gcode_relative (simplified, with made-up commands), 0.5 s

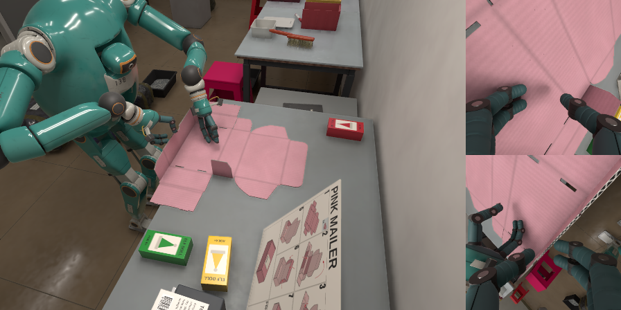R 384 -173 92, 34 50 -80, -69 -45 -57, 25, tips 0 -20 144, 12 22 146, -12 22 146. L 513 -98 34, 41 -39 -83, 58 -59 56, 46, tips 0 32 146, 12 -31 147, -12 -31 147. Base. Camera 823 -827 726, -22 68 -70, 96 28 -3

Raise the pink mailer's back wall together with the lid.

T1 G91 G1 X59.0 Y-29.8 Z31.8 A-11.9 B-1.5 C14.4 S29.7
T1 M100 (thumb) 0.0 -10.3 2.6
T1 M100 (index) 0.0 4.9 1.9
T1 M100 (middle) 0.0 5.7 1.8
T2 G91 G1 X0.0 Y0.0 Z0.0 A0.0 B0.0 C0.0 S71.6
